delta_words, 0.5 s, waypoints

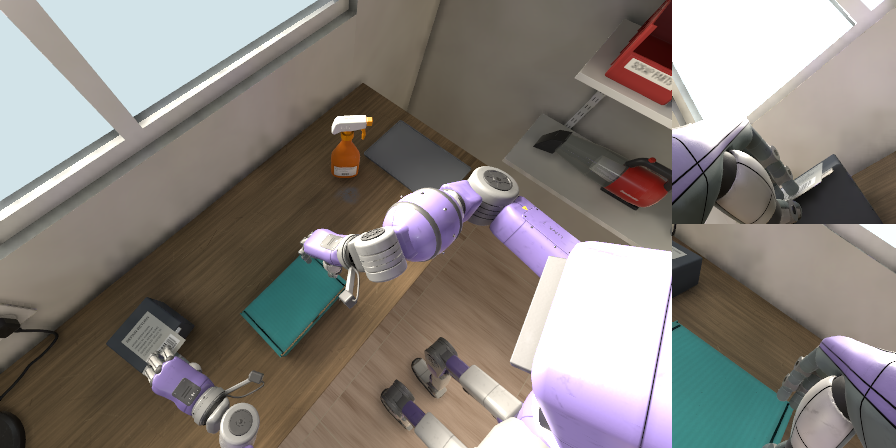R -25 648 184, -5 100 -7, -80 0 59, 44, tips 15 18 124, 21 76 125, 4 77 125, -12 77 121. L -342 697 4, -65 64 40, 55 77 -34, 5, tips 15 -34 125, 21 -54 126, 4 -55 125, -13 -52 122. Base. Camera 1577, 1 92 40, 100 -1 0

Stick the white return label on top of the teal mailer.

R right 0 close 1t500500500i501500501m500500500r500501501 L right 0 tipaway 0 close 5t501489497i500509497m501507499r501502499
